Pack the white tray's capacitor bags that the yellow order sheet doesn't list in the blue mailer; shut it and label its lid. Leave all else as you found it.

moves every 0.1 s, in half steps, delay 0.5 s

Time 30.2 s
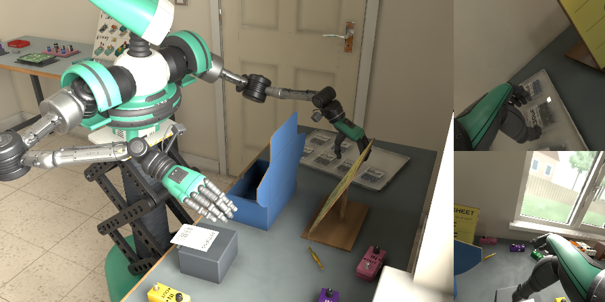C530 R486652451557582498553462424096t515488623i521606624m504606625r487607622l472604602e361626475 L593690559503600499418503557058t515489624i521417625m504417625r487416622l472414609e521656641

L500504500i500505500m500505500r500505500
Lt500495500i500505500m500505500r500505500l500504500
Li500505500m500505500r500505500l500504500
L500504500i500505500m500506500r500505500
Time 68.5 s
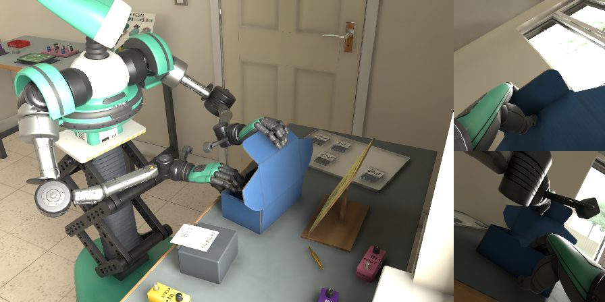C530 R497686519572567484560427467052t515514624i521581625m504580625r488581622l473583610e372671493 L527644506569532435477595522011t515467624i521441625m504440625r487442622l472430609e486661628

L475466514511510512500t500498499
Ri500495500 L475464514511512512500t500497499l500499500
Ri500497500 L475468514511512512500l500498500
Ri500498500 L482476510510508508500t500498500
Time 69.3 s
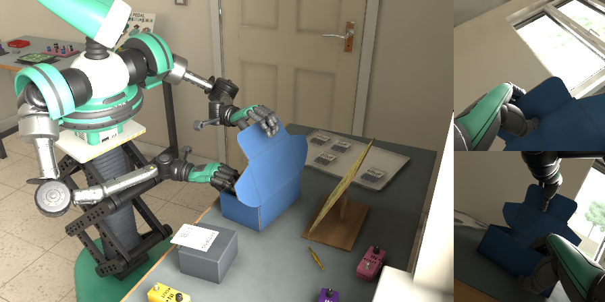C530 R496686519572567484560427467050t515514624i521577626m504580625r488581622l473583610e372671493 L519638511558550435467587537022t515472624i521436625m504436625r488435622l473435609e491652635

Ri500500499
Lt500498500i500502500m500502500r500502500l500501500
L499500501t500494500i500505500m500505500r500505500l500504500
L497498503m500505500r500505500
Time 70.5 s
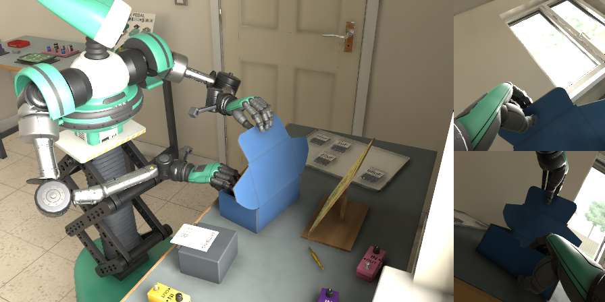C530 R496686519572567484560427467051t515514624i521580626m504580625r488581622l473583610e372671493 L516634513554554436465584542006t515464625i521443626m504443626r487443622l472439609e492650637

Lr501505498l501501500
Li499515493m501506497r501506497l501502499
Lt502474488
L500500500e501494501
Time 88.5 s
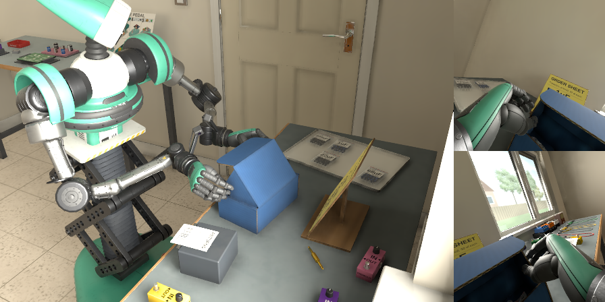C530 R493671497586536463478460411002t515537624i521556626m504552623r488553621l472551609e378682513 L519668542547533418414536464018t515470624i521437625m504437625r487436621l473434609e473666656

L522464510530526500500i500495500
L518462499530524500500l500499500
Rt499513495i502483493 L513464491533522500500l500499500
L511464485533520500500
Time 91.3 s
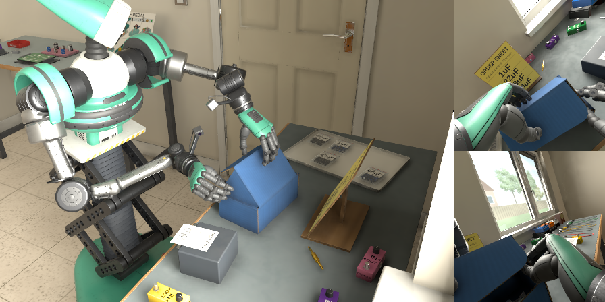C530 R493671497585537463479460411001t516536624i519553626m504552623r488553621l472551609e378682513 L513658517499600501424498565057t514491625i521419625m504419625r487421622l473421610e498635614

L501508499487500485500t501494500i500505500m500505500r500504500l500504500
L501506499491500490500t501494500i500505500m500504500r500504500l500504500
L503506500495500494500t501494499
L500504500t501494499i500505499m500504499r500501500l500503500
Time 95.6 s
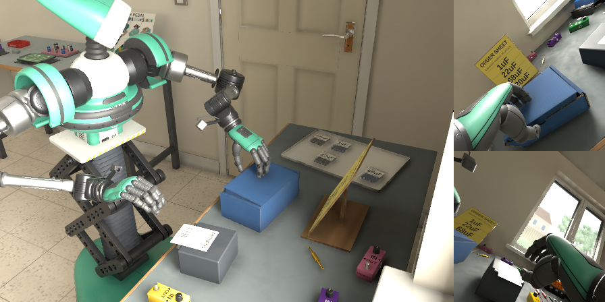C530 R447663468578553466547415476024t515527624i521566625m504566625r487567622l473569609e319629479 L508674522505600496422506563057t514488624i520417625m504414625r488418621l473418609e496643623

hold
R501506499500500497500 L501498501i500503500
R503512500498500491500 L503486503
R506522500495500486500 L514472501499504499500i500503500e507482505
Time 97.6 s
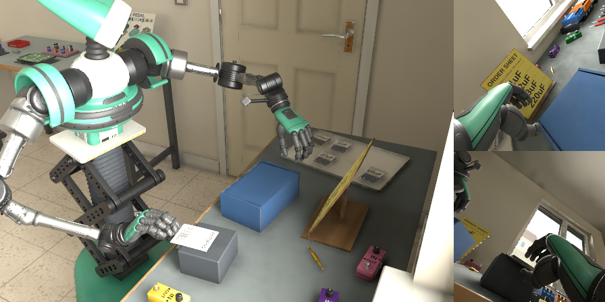C530 R459680464591517462515401493024t515527624i521566625m504566625r487567622l473569609e336660485 L540661523507599488448514584046t515484624i521423625m504423625r488422621l473420609e498636628

Rt500503500i500494500m500495500r500495500l500495500
Rt500503500i500494500m500495500r500495500l500495500
Rt500503500i500494500m500495500r500495500l500495500
Rt500503500i500494500m500495500r500495500l500495500
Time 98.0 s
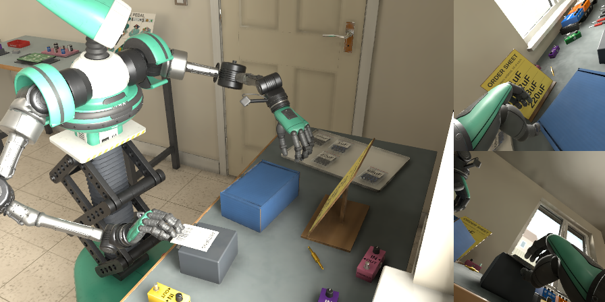C530 R460680463591517461516401493017t515530624i521562626m504563625r487562622l473565609e337661485 L539661523508599488448515584046t515484624i521423625m504423625r488422621l473420609e498636628

Rt499504500m500495500r500495500l500495500
Rt499504500i500499499m500495500r500496500l500496500
Rt500504500m499500500
Rt500504500r500499500
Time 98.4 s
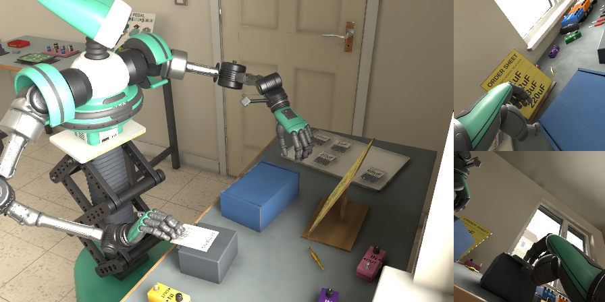C530 R460680463591517461516401493006t516534624i521555626m504556625r487556622l473558609e337661485 L539661523508599488448515584046t515484624i521423625m504423625r488422621l473420609e498636628

R497502500t500504500m500501499
R496498501m500499499r500498499l500499500 L500500500
R491494502t501508497i500494498m501496498r501497499l500496500
R487488504t502517493i499489496m501493498r501495498
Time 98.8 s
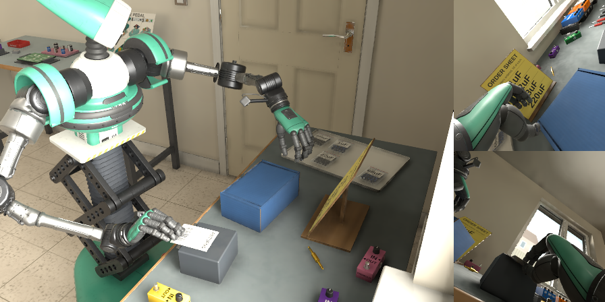C530 R460680463591517461515401493000t515538624i521553626m504553626r487552622l473554609e337661485 L539661523508599488448515584046t515484624i521423625m504423625r488422621l473420609e498636628

R483482508t503524488i499486494m501492496r501495498
R481476509501500501500i499488495m500493497
R480468507i499487494m500492496
R484458506501500504500t502522490i498486494
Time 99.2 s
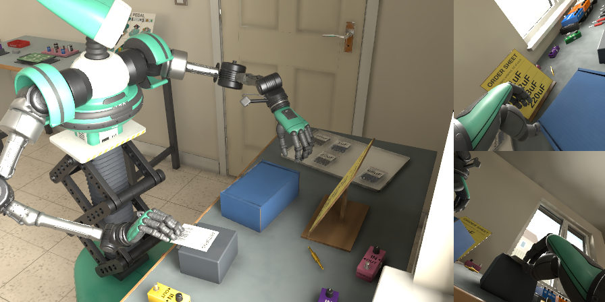C530 R459680463591517461516401493000t515540625i521553625m504554625r487553622l473552610e336660485 L540662523508599488448514584046t515484624i521423625m504423625r488422621l473420609e498636628

R485448508t502521490
R487442506503498506500i499486494
R488446505e478452485
R488454505501500504500
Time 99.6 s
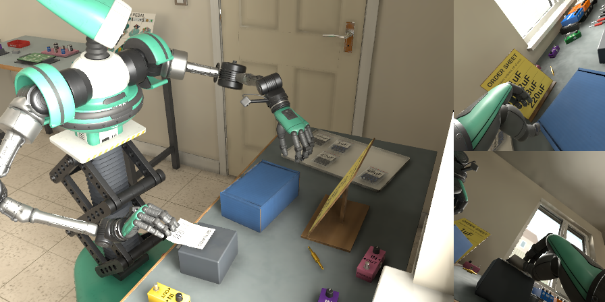C530 R456675465590518461517402493000t516543623i521552625m504552625r488548620l473549609e332656484 L539661523508599488448515584046t515484624i521423625m504423625r488422621l473420609e498636628

R493464504
R496478504501500501500
hold
hold
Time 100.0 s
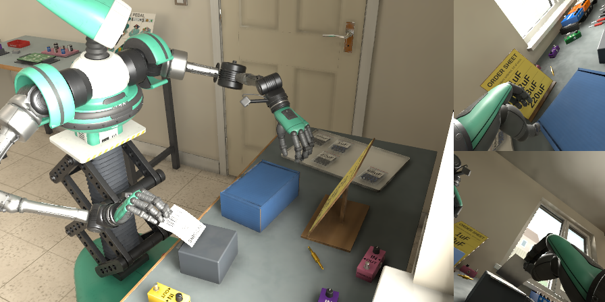C530 R453664466590522462521403491000t515543623i520553625m504552625r488548620l473549609e326647481 L539661523508599488448515584046t515484624i521423625m504423625r488422621l473420609e498636628

hold
R508498506
R519498518501502501500
R537498534500506503500
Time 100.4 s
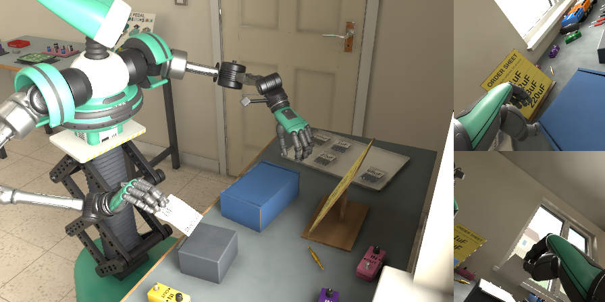C530 R452659467589524462522403491000t515543623i520553625m504552625r488548620l473549609e324643480 L539662523508599488448514584046t515484624i521423625m504423625r488422621l473420609e498636628

R554498548501508504500
R568498560503508503500
R576498569503508503500
R580498573503510503500e588576531
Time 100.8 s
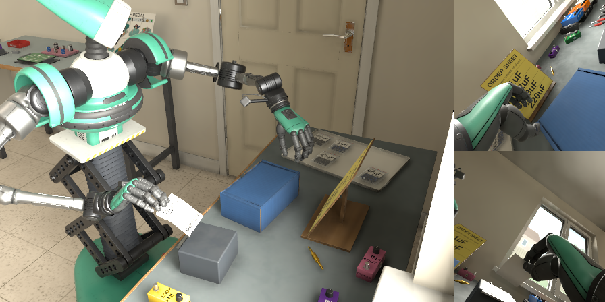C530 R454659468589524462522403490000t515543623i520553625m504552625r488548620l473549609e326645480 L539661523508599488448514584046t515484624i521423625m504423625r488422621l473420609e498636628

R581496572501510504500
R581498572501510504500
R580498573501510504500
R580498573501510504500e602542553
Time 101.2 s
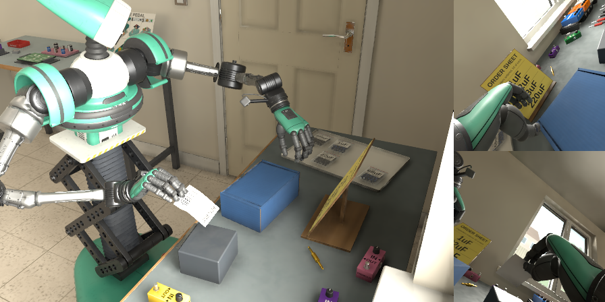C530 R467659480586527457524404487000t515543623i520553625m504552625r488548620l473549609e337660485 L539661523508599488448514584046t515484624i521423625m504423625r488422621l473420609e498636628

R580496573503510503500e603528555
R580498573503510503500 L497500494
R579498572503510503500 L494500484
R571504563501508504500 L486504470
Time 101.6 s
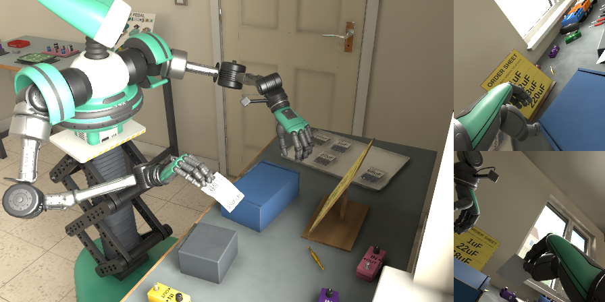C530 R484659495582530450525404484000t515543623i520553625m504552625r488548620l473549609e358674494 L539661523508599488448514584046t515484624i521423625m504423625r488422621l473420609e498636628

R558510552501506504500 L481506455
R541522536503504503500 L477510445
R523530522 L475512439
R508534512501502501500 L473518443e495500453
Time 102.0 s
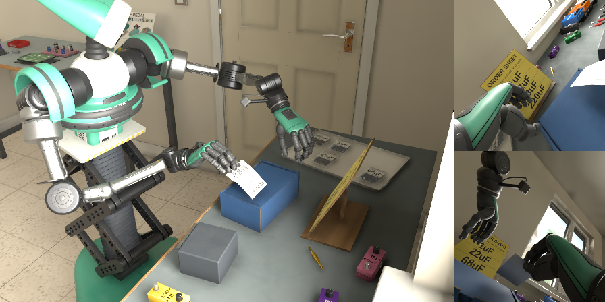C530 R503658511576532444526405480000t515543623i520553625m504552625r488548620l473549609e380678507 L539662521508599488448514584046t515484624i521423625m504423625r488422621l473420609e498636627

R498534507501500501500t502520491 L474522451500500500500
R494528505503500503500 L479526462
R494522503503500503500 L484530474
R496514501503500503500 L489530485
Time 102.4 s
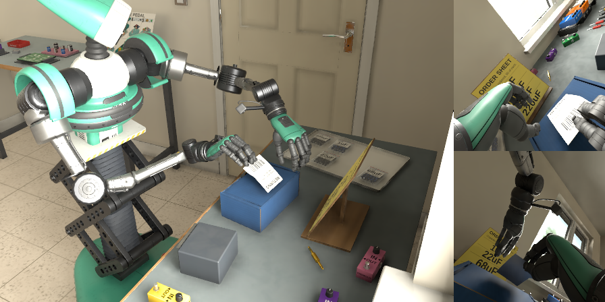C530 R511663518574534442527406479000t515543623i520553625m504552625r488548620l473549609e390678516 L535664511507599488448514584046t515484624i521423625m504423625r488422621l473420609e498637618

R497508503 L493526493
R499504501 L497520497
L500516500
L501512501
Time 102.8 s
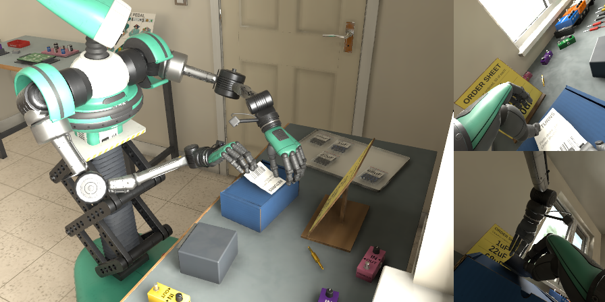C530 R510669519573537443529407477000t515543623i520553625m504552625r488548620l473549609e389679518 L530670502507599488448514584046t515484624i521423625m504423625r488422621l473420609e496639611

Rt501516493i500489495m500494497 L501514501
R503500497t500505498i500496499m500498499
R504500496t500499500i500501500m500501500r500501500l500501500e505496493
Rt500499500i499502500m500501500r500502500l500502500 L500514500
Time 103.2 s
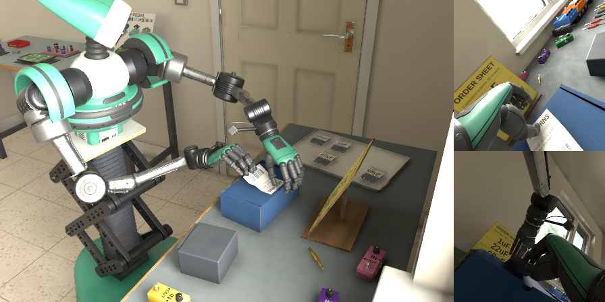C530 R510670519573537443529407477000t515542623i520552625m504552625r488548620l473549609e389679518 L529673501507599488448514584046t515484624i521423625m504423625r488422621l473420609e495640610

Rt500498500i499503500m500502500r500503500l500503500 Lt500501501
Rt500498500i500503500m500502500r500503500l500503500
Rt500494500i500506500m500507500r500508500l499507500 Lt500502501
Rt500490501i500507500m500508500r500509500l499513500 L503514500
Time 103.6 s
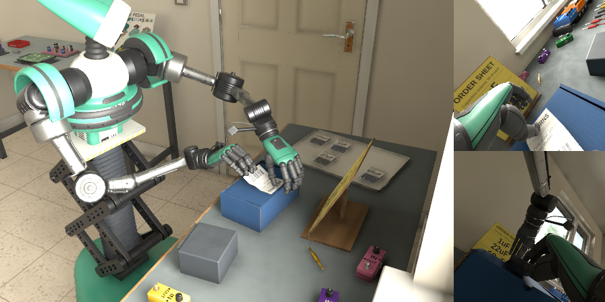C530 R510670519573537443529407477000t515541623i521553626m504553625r488548620l473549609e389679518 L529673501507599488448514584045t515483624i521423625m504423625r488422621l473420609e495640610

Rt500489501r500510501l500510500
Rt500491501i500503500l500507500
Rt500493500 Lt500502500
R503502497r500502501
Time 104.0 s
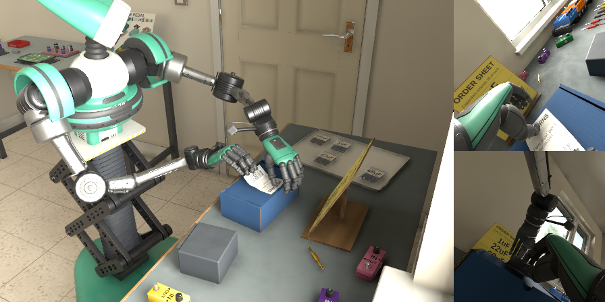C530 R510670519573537443529407477003t515538623i521557625m504556625r488552620l473554609e389679517 L529673501507599488448514584045t515483624i521423625m504423625r488422621l473420609e495640610

Lt500503500
Rt500499501
Rt500500501
Rt500501501
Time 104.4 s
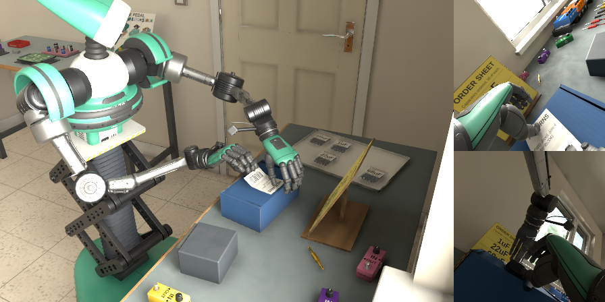C530 R510670519573537443529407477019t515528624i520562625m504562625r488562621l473564609e389679517 L529673501507599488448514584045t515483624i521423625m504423625r488422621l473420609e495640610

Rt501501500
R503500500499500499500t500501500 Lt500503501
R498498504497500497500t500501500
R491498511497500497500t500502500
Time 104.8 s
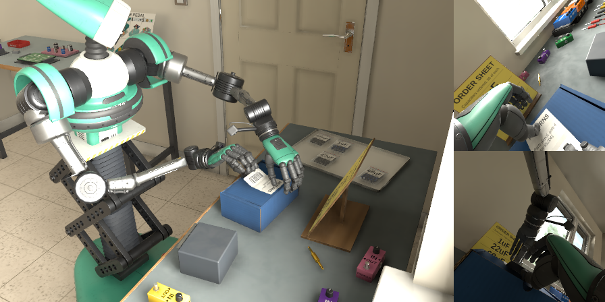C530 R510670519573537443529407477020t515527624i520562625m504562625r488563622l473565609e389679517 L529673501507599488448514584046t515483624i521423625m504423625r488422621l473420609e495640610

R479498522497500497500
R466498534t501505499
R454500544 Lt499498500
R456512540503500503500t500503500 Lt498497500
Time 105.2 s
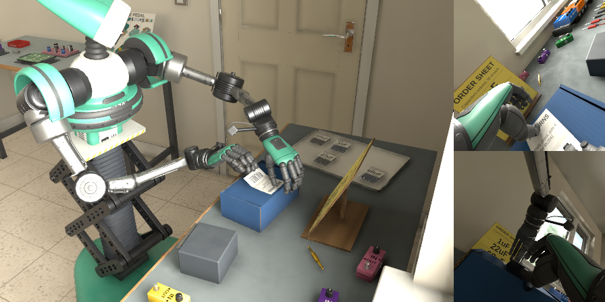C530 R510670519573536442528407478020t515527625i520562625m504562625r488563622l473565609e389679517 L529673501507599488448514584046t515484624i521423625m504423625r488422621l473420609e495640610

R466524531508500509500 Lt498497500
R481538520512500516500 L501516501t498497500
R492552510516500521500 L498516504t498496500
R503558503517500522500e495506513 L495516507
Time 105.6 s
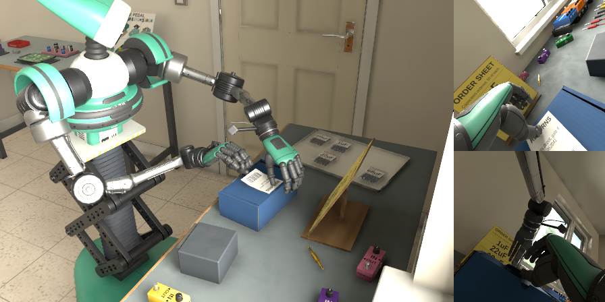C530 R503670526574534442527406479017t516530624i520562625m504562625r488563622l473565609e385681519 L529673501507599488448514584050t516487625i521423625m504423625r488422621l473420609e495640610

R509554498516500521500 L489516512t499497499
R512542492512500516500 L485516516t499498500
R510528491507500510500 L479516519t500502500
R509514495504500504500 L473514521t501506501
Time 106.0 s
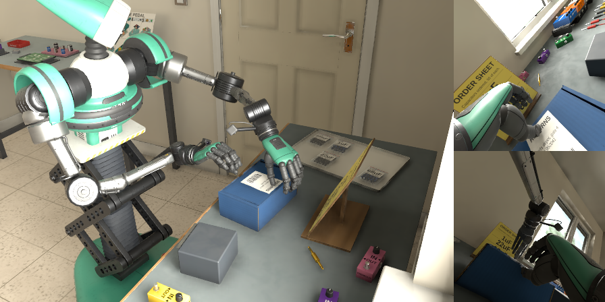C530 R498678531570546445536411472016t515532625i520562625m504562625r488563622l473565609e381684522 L528673501507599488448514584048t515485625i521423625m504423625r488422621l473420609e495640610

R509514492 L472514523t502510501
R509508492 L476514521t502511502
L475514523t502513502
Rm500504502 L475514523t502515502
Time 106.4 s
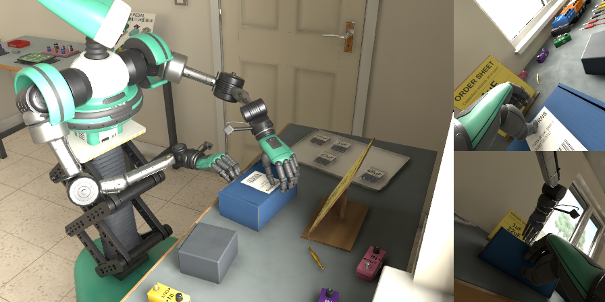C530 R499686530564558450545418465016t515532625i520562625m504563625r488563622l473565609e381685524 L526674504508599488448514584038t513475623i521423625m504423625r488422621l473420609e496642614

L475512520t502516501e502500526
Ri501501500m500505502 L478508517t502516501
Rm501506502 L485502513t502515501
L497494500
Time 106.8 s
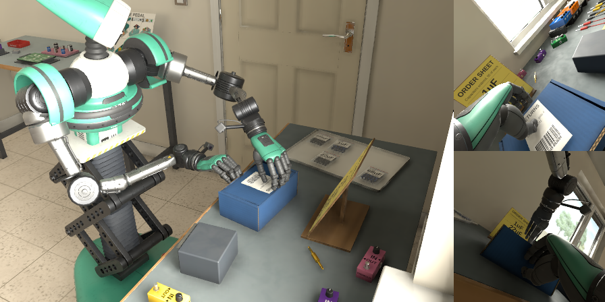C530 R500688530564558450546419464014t515532625i520561625m504559624r488563622l473565609e381684524 L520674509508599487448515584038t514476623i521423625m504423625r488422621l473420609e496643619

Rm500505502 L511486482
L527482462t499498500
L541484444t499492500
Rm500501500 L544494436t499491500
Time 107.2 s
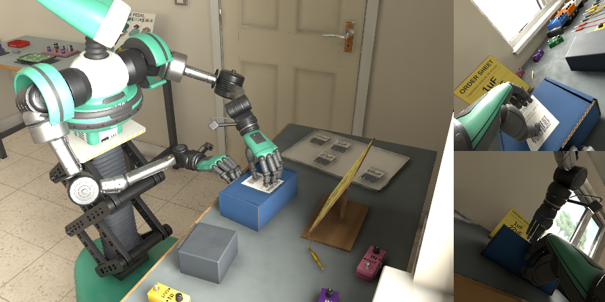C530 R500688530564559450546419464015t515532625i521562625m504561625r488563622l473565609e381684524 L516674512508599488448514584050t516488625i521423625m504423625r488422621l473420609e496643623

Rm500498499 L541504441t499493499
Rm500497499 L529512460
Rm500497499 L511518482
L494518500
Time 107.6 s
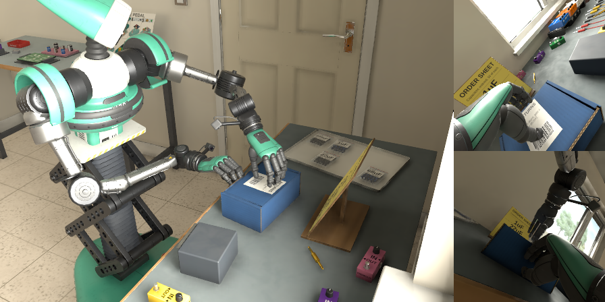C530 R500688529564559450546419464017t515532625i521562625m504565627r488563622l473565609e381684524 L521671505507599488448514584053t516491625i521423625m504423625r488422621l473420609e496641615

L482514513
L472516523t501501501
L466516528t502504501e507508537
L462514532t502507502
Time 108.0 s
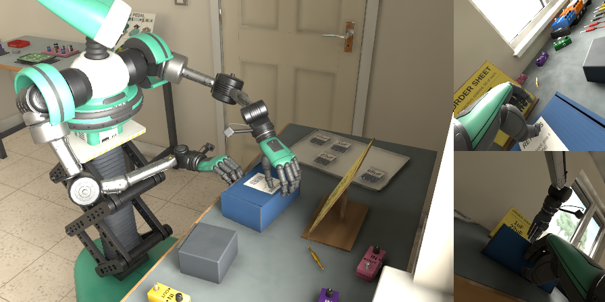C530 R500688529564559450546419463016t515532625i521562625m504563626r488563622l473565609e381684524 L527673496507599488448514584046t515484624i521423625m504423625r488422621l473420609e494640605

L459514535t502511502
L460512533t502512502
L465510529t501514502
L473504524t501514501
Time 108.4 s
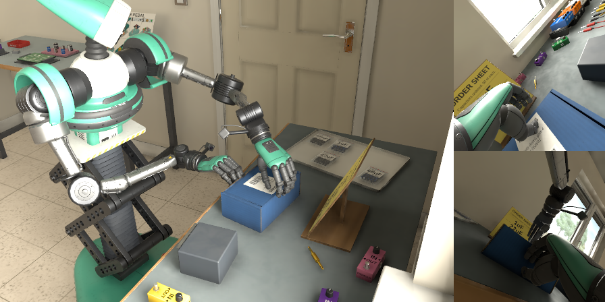C530 R500688529564559450546419464016t515532625i521562625m504562625r488563622l473565609e381684524 L522674500508599487448515584039t514476623i521423625m504423625r488422621l473420609e495642610

L484496518t501513501
L508490509t500511500
L537482499t500504500
Rm499501500 L561482490t499495499
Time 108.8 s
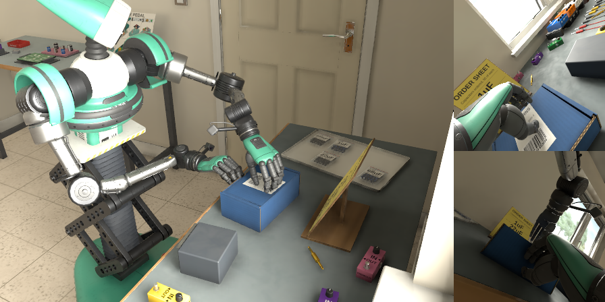C530 R500688529564559450546419464015t515532625i521562625m504562625r488563622l473565609e381684524 L514674506508599487448515584041t516479624i521423625m504423625r488422621l473420609e496643617

L579490485t499492499
Rm500501500 L581500486
L568508489
L544512495
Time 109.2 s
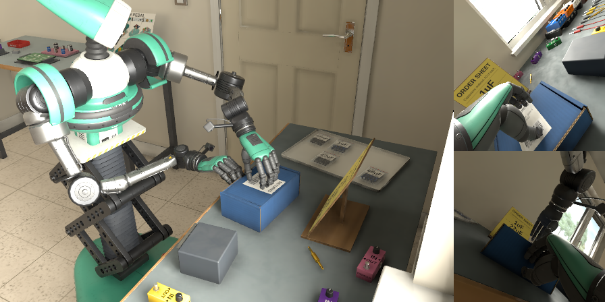C530 R500688529564559450546419464015t515532625i521562625m504562625r488563622l473565609e381684524 L516672508508599488448514584055t516492625i521423625m504423625r488422621l473420609e496642618

L517516501
L495518510
L479514519
L469514525t500502501e504506534
